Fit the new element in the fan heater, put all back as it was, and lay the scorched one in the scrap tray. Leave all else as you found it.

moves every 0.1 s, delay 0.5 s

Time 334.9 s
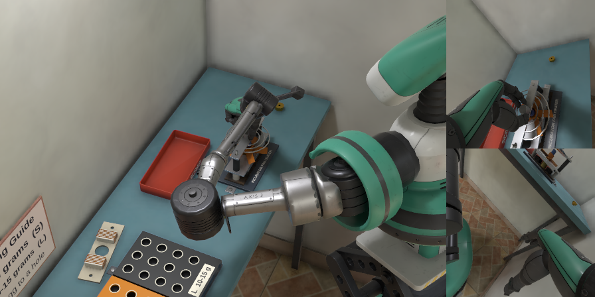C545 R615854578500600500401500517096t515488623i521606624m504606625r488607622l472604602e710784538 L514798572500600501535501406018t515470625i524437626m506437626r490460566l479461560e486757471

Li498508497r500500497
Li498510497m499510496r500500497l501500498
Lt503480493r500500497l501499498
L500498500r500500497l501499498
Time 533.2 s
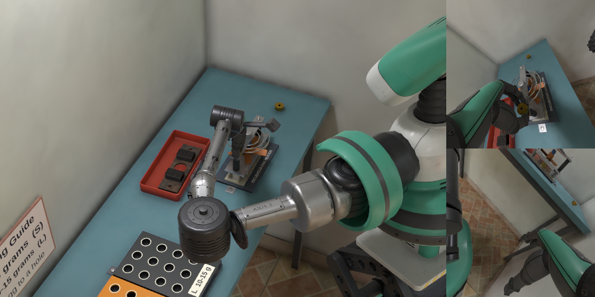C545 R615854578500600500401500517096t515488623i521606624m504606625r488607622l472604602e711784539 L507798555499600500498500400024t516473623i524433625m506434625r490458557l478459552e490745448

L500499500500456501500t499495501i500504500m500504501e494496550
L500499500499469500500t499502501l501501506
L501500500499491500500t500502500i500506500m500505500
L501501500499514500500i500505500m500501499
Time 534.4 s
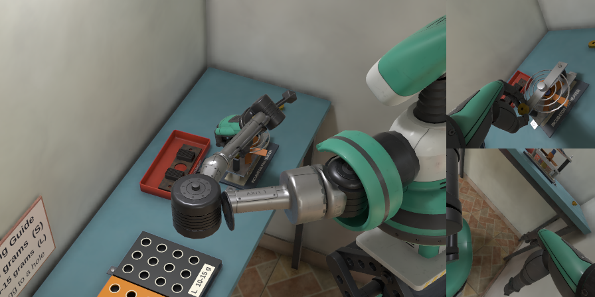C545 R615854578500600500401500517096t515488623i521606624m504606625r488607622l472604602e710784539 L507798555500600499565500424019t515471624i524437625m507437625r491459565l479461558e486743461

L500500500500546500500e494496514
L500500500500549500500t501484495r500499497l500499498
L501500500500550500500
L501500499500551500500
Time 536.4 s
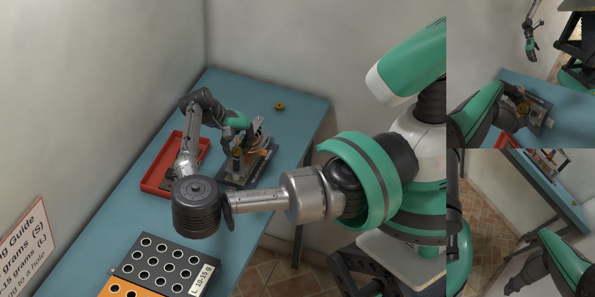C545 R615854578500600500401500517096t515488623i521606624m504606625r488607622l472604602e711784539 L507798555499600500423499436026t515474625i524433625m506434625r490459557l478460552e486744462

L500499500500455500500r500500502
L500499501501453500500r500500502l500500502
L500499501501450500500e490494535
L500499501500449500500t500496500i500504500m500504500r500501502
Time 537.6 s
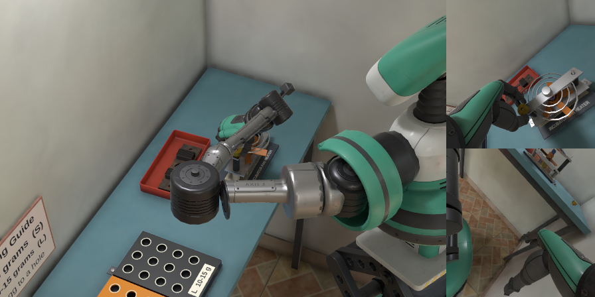C545 R615855578500600500401500517096t515488623i521606624m504606625r488607622l472604602e711784539 L507798555500600501588501453021t515472625i524437626m507435626r490460566l479461560e485742468

L499500500500525500500t501487496i499507498m500507497r500500497
L499500499500539499500t501485495m500508497l500500498
L500500499500549499500t501483495i499508497r500500497l500500498
L500500500500550500500m500508497l500500498
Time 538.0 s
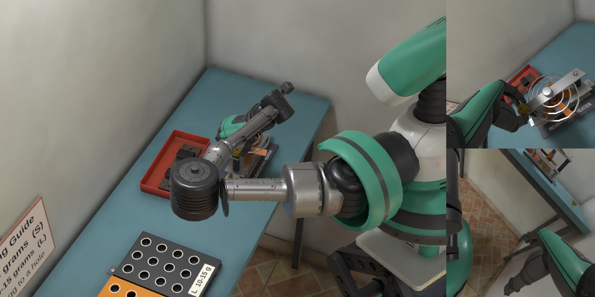C545 R615855578500600500401500517096t515488623i521606624m504606625r488607622l472604602e711784539 L507798555499600501589501454018t515470624i524437625m506436625r490460564l479461557e485742470

L500500500500548500500t500483495r500499497l500499498
L500500500501546500500l500499498
L500500500501545499500
L500500500501544499500r499499499e497497507
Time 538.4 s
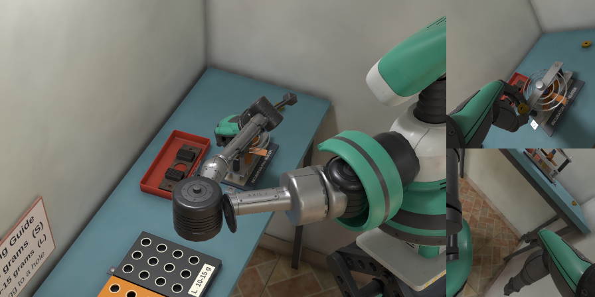C545 R615854578500600500401500517096t515488623i521606624m504606625r488607622l472604602e711784539 L507798555500600500568500426018t516470624i524437625m506436625r491460561l479460555e487743459

L500500500501546500500t499483495m500509497r499499499l500499499
L500500500500548500500
L500500500500551500500
L500500500500553500500r500498499
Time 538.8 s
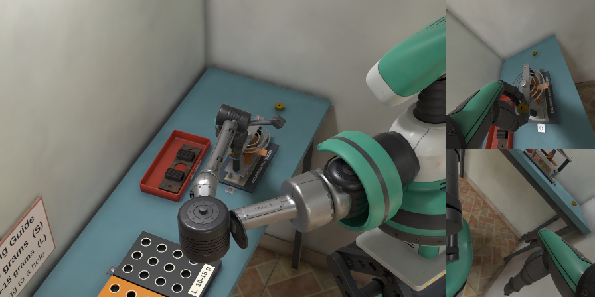C545 R615854578500600500401500517096t515488623i521606624m504606625r488607622l472604602e711784539 L507798555499600500494500400018t516470624i524437625m506436625r491459558l479459552e490744448

L501500501500555500500e493498548
L501500501500554500500t500487496i498506498m500507497r500499499
L501500500500545500500t500495498i499502499m500503499r500501500
L501500500500532500500t500500499i500499500m500499500
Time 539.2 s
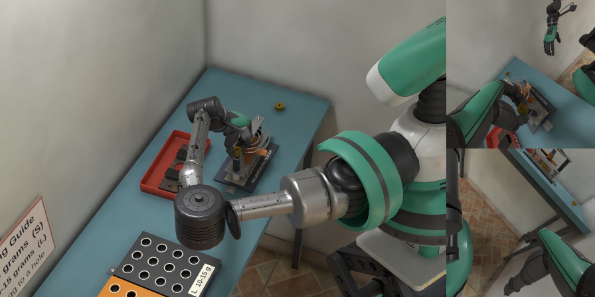C545 R615854578500600500401500517096t515488623i521606624m504606625r488607622l472604602e711784539 L507798555499600500431499428018t515470624i524437625m507436625r490458557l478458551e488744455

L501500500499508500500t500501500i501498500m500498500e500497509
L500500500499484501500i501498500m500497500
L500500499500465501500t499501500i500497500m500497500
L500499499500452500500t499501500
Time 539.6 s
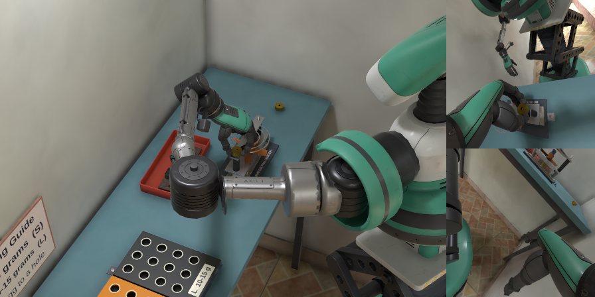C545 R615854578500600500401500517096t515488623i521606624m504606625r488607622l472604602e710784539 L507798555500600501400500498018t516470624i524437625m507436625r490457556l478458551e485743474

L500500499500446500500e505499453
L500500499500445500500
L501499500501447500500r500501502l500501501
L501499500501450500500l500502504
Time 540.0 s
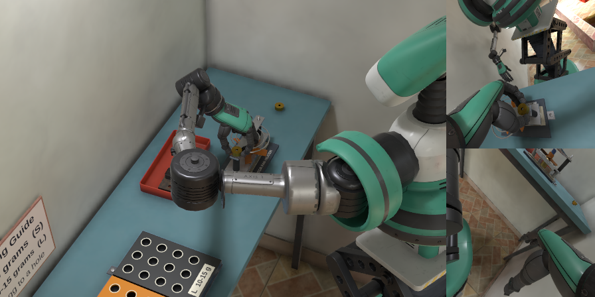C545 R615855578500600500401500517096t515488623i521606624m504606625r488607622l472604602e711784539 L507798555500600500400500498023t516473625i525435625m507434625r490458556l478458551e485743478

L500499500501453500500r500501506l500501503
L500500500500455500500i500499500r500501504l501501505
L501500500500456500500l501501504
L501500500500455500500r500500502l501501504
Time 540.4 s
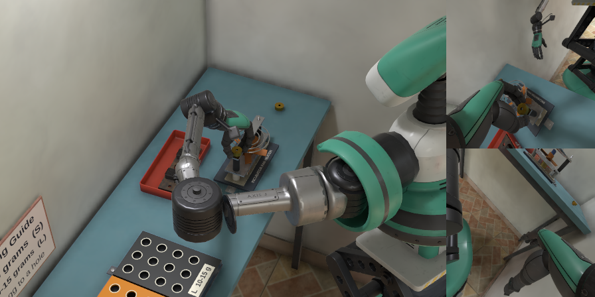C545 R615854578500600500401500517096t515488623i521606624m504606625r488607622l472604602e711784539 L507798555500600500431499427025t515474624i524433625m507433625r490458556l478458551e487743459

L500499501500454501500r500500502e494495516
L499499501500451501500r500500502l500500502
L500499501500448501500t500498500m500501500r500500503
L500500500500454500500t500495500i500504500m500505500e491494547
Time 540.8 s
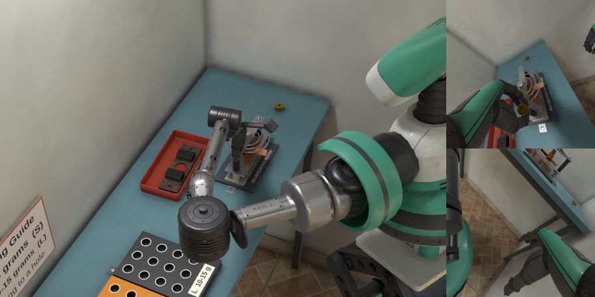C545 R615854578500600500401500517096t515488623i521606624m504606625r488607622l472604602e711784539 L507798555500600500486500401026t515474624i524433625m507433625r490459561l478460555e490744448

L500500501500465501500t500495500
L500500500499486501500t500495500m500505500
L500500499499510500500t500500499i500504501m499500500
L500500499499531500500i500502500
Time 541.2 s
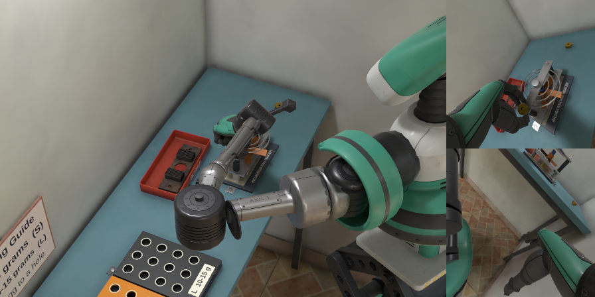C545 R615854578500600500401500517096t515488623i521606624m504606625r488607622l472604602e710784539 L507798555500600500560500420026t515474624i524433625m507432625r490460564l479461559e488743454

L500501499499545500500t500492498i499502499m500504498
L500501499500550500500t501485497i499504498m500508497r500500497l500500498
L500500499500548500500t501480494i498507497m500510496l501500497
L499500500500546500500t500482495r500500497
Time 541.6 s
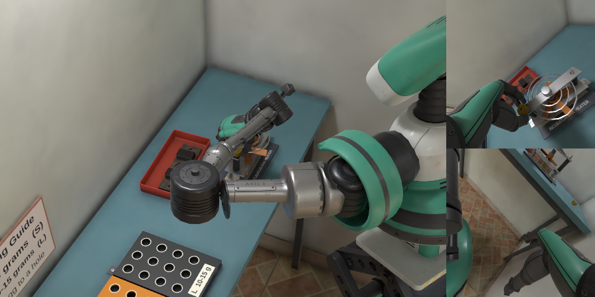C545 R615855578500600500401500517096t515488623i521606624m504606625r488607622l472604602e710784539 L507798555500600501585501447021t515472625i524436625m507435626r490460566l478461559e486741468

L499500501500546499500t499483495i499508498r500500497l501499497
L499499500501545499500r500500497
L500500500501545499500t498483495l500500498
L500500501500546499500r500500497l500500498e492495521
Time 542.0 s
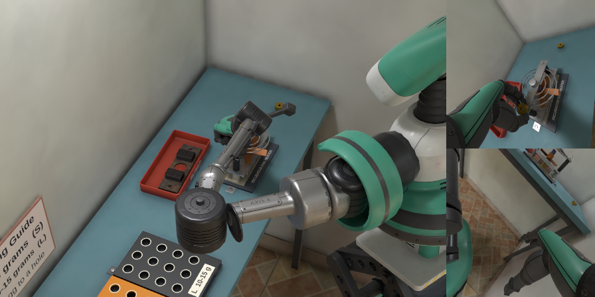C545 R615854578500600500401500517096t515488623i521606624m504606625r488607622l472604602e711784539 L507798555499600500536500407018t516470624i524436625m506436625r490460564l478461559e489744453

L500500501500549499500
L500500501500552500500t497483495r500499497l500499498
L501500501500554500500
L501499501500554499500
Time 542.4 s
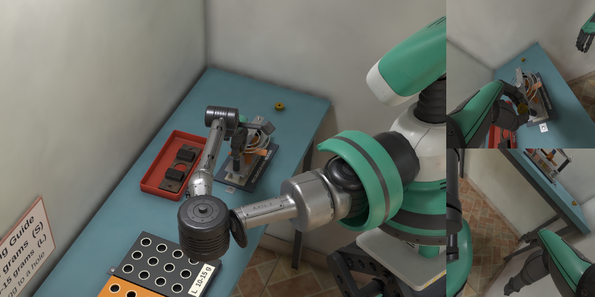C545 R615854578500600500401500517096t515488623i521606624m504606625r488607622l472604602e711784539 L507798555499600500469500405018t517469624i524437625m506436625r490460561l479460555e490744449

L501499501499543499500t496483494r499499499l500499498e497498542
L501500500499529499500
L500499499500489500500t493483494i498509497m500506498r499499499
L500499498
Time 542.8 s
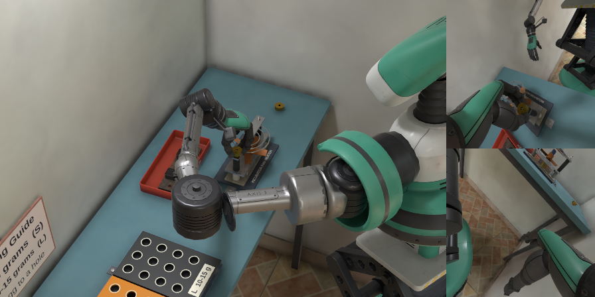C545 R615854578500600500401500517096t515488623i521606624m504606625r488607622l472604602e711784539 L507798555498600501414499450018t517469625i524437625m506436625r490459558l479460553e487743460

hold
Lt500484495m500508497r500499499
hold
L501499500500505500500
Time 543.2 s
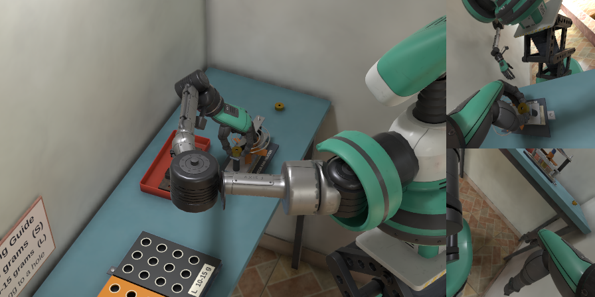C545 R615855578500600500401500517096t515488623i521606624m504606625r488607622l472604602e711784539 L507799556500600501400500498017t517470624i524436626m506439624r490458556l478458551e485743477

L501499500499514500500
L502499501499525500500
L502499501499537500500
L501499500499541500500i499510497m501505498
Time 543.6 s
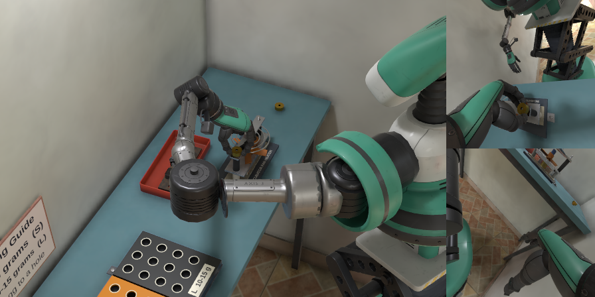C545 R615855578500600500401500517096t515488623i521606624m504606625r488607622l472604602e711784539 L507798555499600501402500481017t513469624i524436625m506437625r490458556l478458551e485743471

L501499499500534500500e504497529
L501499498500523500500t494483495m501503499
L500499499500498500500
hold
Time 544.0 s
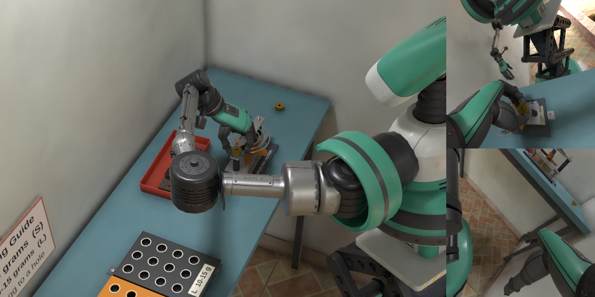C545 R615854578500600500401500517096t515488623i521606624m504606625r488607622l472604602e711784539 L507798555500600501400499508017t516470624i524436625m505439625r490457556l478458551e485744477

Lt493483494
hold
hold
L501499497500496500500t494486495i498509497
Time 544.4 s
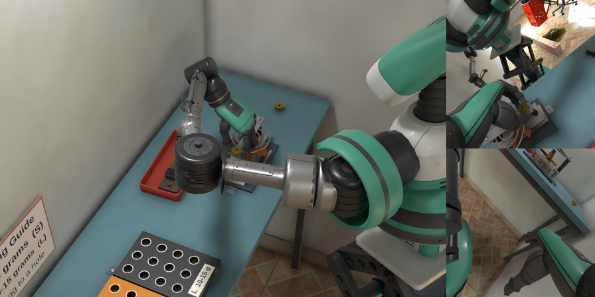C545 R615854578500600500401500517096t515488623i521606624m504606625r488607622l472604602e711784539 L507798556500600501412500547017t518470625i524436625m506440625r490457556l478458551e486743489

L501498496500493500500t497494498i499504499m500502499
Lt501500500i500499500m500499500
L501499498500499500500t501500500i500498500
L501499498t501501500i500497500m500498500
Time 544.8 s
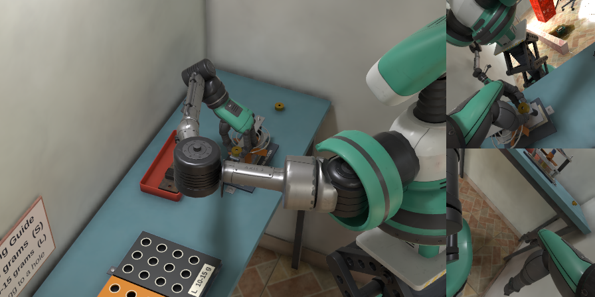C545 R615855578500600500401500517096t515488623i521606624m504606625r488607622l472604602e711784539 L507798556500600501408500539017t516469625i525435625m506439625r490457556l478458551e486744487

Lt501501500i500497500m500498500
Lt501503499i500495500m500495499r500500501
Lt500503499i500497500m501495500r500501502l500501501
Li500499500r500502506l500502505
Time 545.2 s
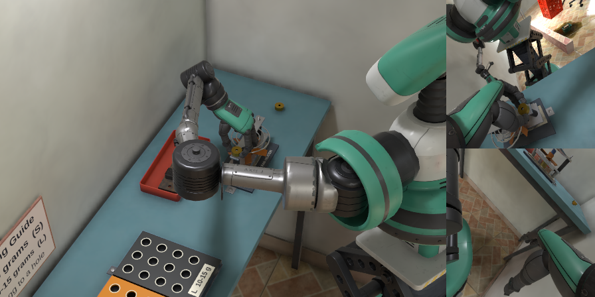C545 R615855578500600500401500517096t515488623i521606624m504606625r488607622l472604602e711784539 L507798555500600501406500533020t515472625i524436625m505438625r490457556l478458551e486744485

Lt499501500r500501504l500501504
L500499501t499499500i499501500r500501507l501501506
hold
Lr500501505l501501504
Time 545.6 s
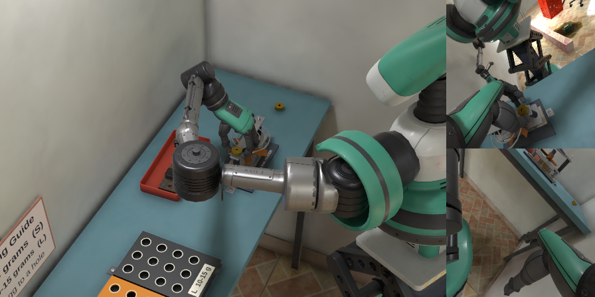C545 R615854578500600500401500517096t515488623i521606624m504606625r488607622l472604602e710784539 L507798555500600501406500533027t516475625i524431625m505434625r490458556l478458551e486744485

L500500500r500500502l500500502
hold
hold
L500497500
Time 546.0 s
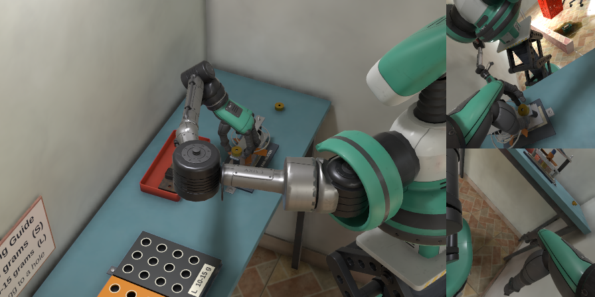C545 R615854578500600500401500517096t515488623i521606624m504606625r488607622l472604602e710784539 L507798555500600501406500533029t515476624i524431625m506431625r490459562l478460556e486744485

L500494500
L500489500
L501484501500499500500
L503480505500492500500
L506479511500485500500
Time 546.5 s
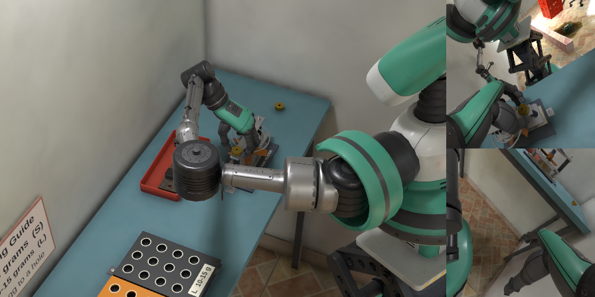C545 R615854578500600500401500517096t515488623i521606624m504606625r488607622l472604602e710784539 L507798555500600501406500533029t515475624i523431625m506431625r490460566l478461559e486744485

L508484519500482500500
L511492525500481500500
L512497527500481500500e501497509
L513500527500482500500e502495511
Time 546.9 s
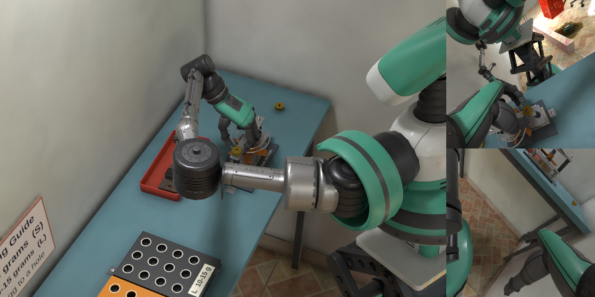C545 R615854578500600500401500517096t515488623i521606624m504606625r488607622l472604602e710784539 L507792556500600501405499531029t515475624i523431625m506431625r490460566l478461559e486743485

L512502527500482500500
L512502527501481500500
L512505526501481500500
L512505526501481500500
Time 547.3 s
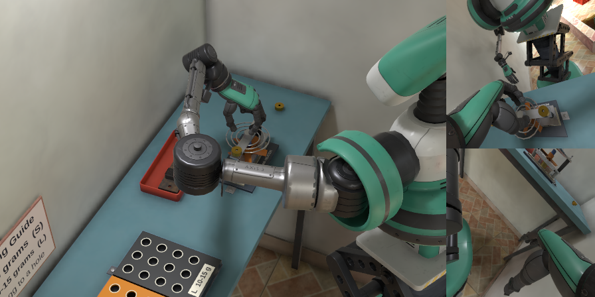C545 R615854578500600500401500517096t515488623i521606624m504606625r488607622l472604602e711784539 L511787564499600501400499504029t515475624i523431625m506431625r490460566l478461559e486741486

L512505527500481500500
L513506527500482500500
L512506526501482500500e503496510
L512507526501481500500e504493512
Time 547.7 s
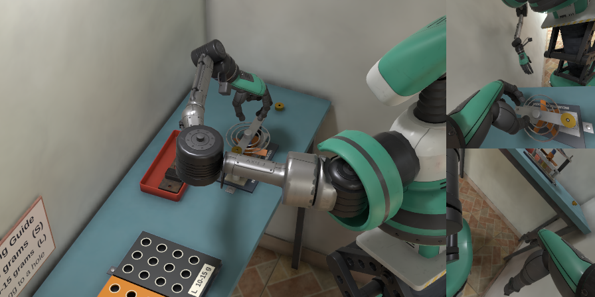C545 R615855578500600500401500517096t515488623i521606624m504606625r488607622l472604602e711784539 L517788576499600500403500476029t515475624i523431625m506431625r490460566l478461559e487740491

L512508526501481501500
L512507526501482501500
L512509525501482500500
L512509526501481500500
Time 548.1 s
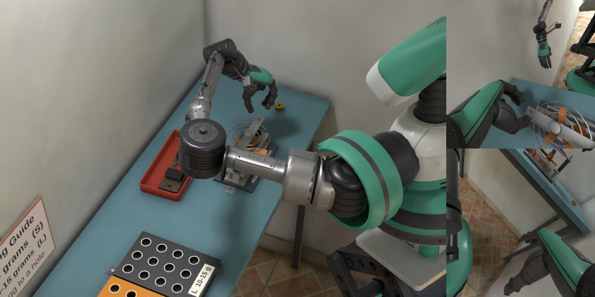C545 R615854578500600500401500517096t515488623i521606624m504606625r488607622l472604602e711784539 L522790588500600499413500450029t515475624i523431625m506431625r490460566l478461559e488740496

L512510526501481501500
L512510525500481501500
L511512525500481500500e514489522
L510513525501482500500
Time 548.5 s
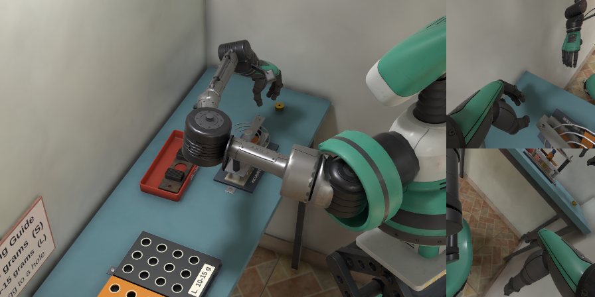C545 R615854578500600500401500517096t515488623i521606624m504606625r488607622l472604602e711784539 L527793600500600500431500428029t515475624i523431625m506431625r490460566l478461559e490737502

L510514523501482501500
L510516522501481501500
L510519521501481501500
L508521518500481501500
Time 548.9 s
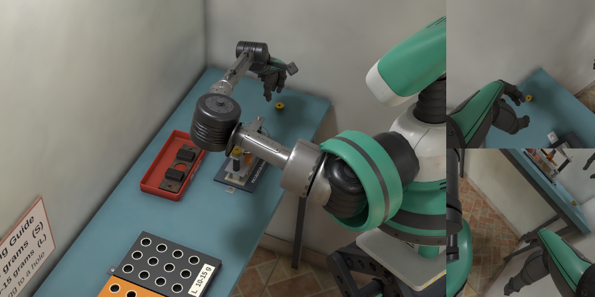C545 R615854578500600500401500517096t515488623i521606624m504606625r488607622l472604602e711784539 L532798611500600499454499411029t515475624i523431625m506431625r490460566l478461559e495735510

L505524513500482501500
L503526507500483500500
L502521503501488500500
L500514501501494500500e502510504
